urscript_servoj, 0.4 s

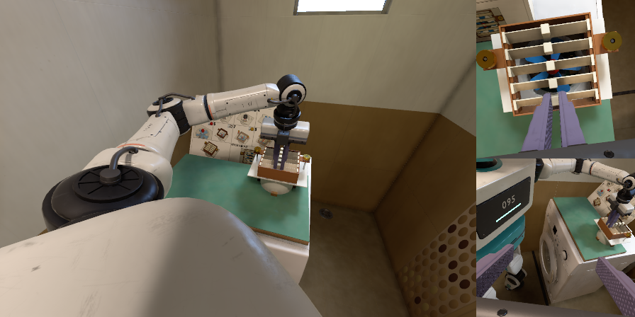R joints 94 54 -52 100 -35 92 -46, 332 -120 442, -26 77 -58, 92 38 9, 128. L joints 73 73 -63 99 -102 98 -110, 459 453 153, 11 11 -99, 72 -70 1, 11. Torso joints 398. Base. Head 63 36. Camera 107 76 534, 37 72 -58, 89 -46 0
servoj([1.6375, 0.9435, -0.9091, 1.7508, -0.6126, 1.6063, -0.8100]) # right
rq_move(0) # right
servoj([1.2796, 1.2723, -1.1081, 1.7322, -1.7722, 1.7081, -1.9285]) # left
rq_move(233) # left
set_torso([0.398])
set_base([0.000, 0.000, 0.0000])
set_head([1.0947, 0.6235])

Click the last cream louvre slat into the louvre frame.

servoj([1.6403, 0.9432, -0.9079, 1.7493, -0.6109, 1.6080, -0.8080]) # right
servoj([1.2894, 1.2718, -1.1016, 1.7327, -1.7606, 1.7271, -1.9294]) # left
rq_move(255) # left
set_base([0.000, 0.000, -0.0003])
